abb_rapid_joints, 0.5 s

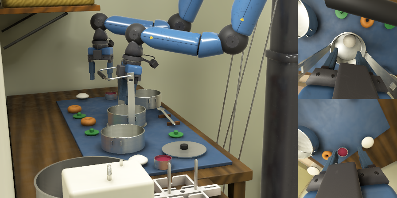R joints 20 16 83 4 -99 -79, 518 -359 112, 3 6 -100, 86 -51 -1, 64. L joints -30 14 85 -7 -90 32, 508 -2 106, 19 3 -98, 4 -100 -2, 58. Torso joints 843. Base. Camera 905 1519 523, -29 -92 -26, -95 30 -1
T_ROB_R: MoveAbsJ [20.1,16.5,83.1,4.0,-99.1,-78.8], vmax, fine, tool0;
T_ROB_R: g_MoveTo 64.1;
T_ROB_L: MoveAbsJ [-30.2,14.0,84.8,-6.9,-89.9,32.0], vmax, fine, tool0;
T_ROB_L: g_MoveTo 57.8;
Set_torso [842.7];
Set_base [0.0,0.0,0.0];

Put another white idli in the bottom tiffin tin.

T_ROB_R: MoveAbsJ [17.7,30.7,53.8,-7.1,-82.0,-110.3], vmax, fine, tool0;
T_ROB_R: g_MoveTo 64.6;
T_ROB_L: MoveAbsJ [-21.2,-0.3,107.7,-8.1,-95.6,24.3], vmax, fine, tool0;
Set_base [-0.2,0.0,0.0];
